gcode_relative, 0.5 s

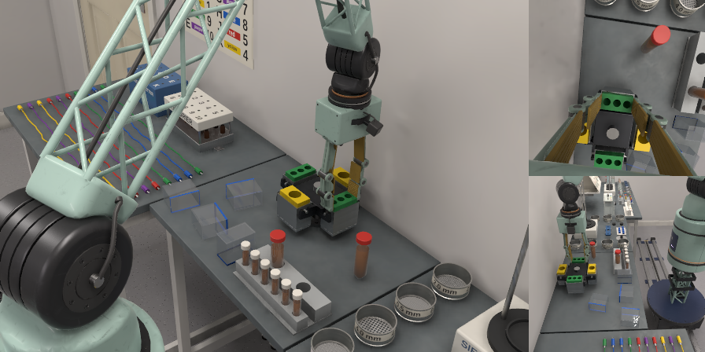R 721 236 114, 0 -1 -100, -100 0 0, 68. Camera -90 -620 913, 48 69 -54, 82 -57 1

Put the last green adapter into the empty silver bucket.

G91 G1 X0.0 Y-0.4 Z0.4 A0.0 B0.0 C0.0 S81.7
